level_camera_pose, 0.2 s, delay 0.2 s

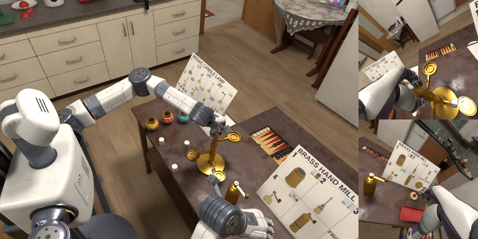R 188 733 258, 0 100 0, 98 0 21, 96, tips 15 -12 123, 21 106 124, 4 106 125, -13 107 122, -28 104 102. L 158 808 684, 1 100 -1, -64 0 -77, 27, tips 16 -26 124, 24 -68 126, 6 -67 125, -10 -40 66, -21 -39 59. Base. Camera 1044, 0 72 69, 100 0 0
R547683315500600500598500521096t500500500i500500500m500500500r500500500l500500500 L539702421501600499436500423027t500500500i500500500m500500500r500500500l500500500 B500500500

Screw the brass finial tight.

L539702421500600500464500407021i500509500m500503500r500500499l501500500
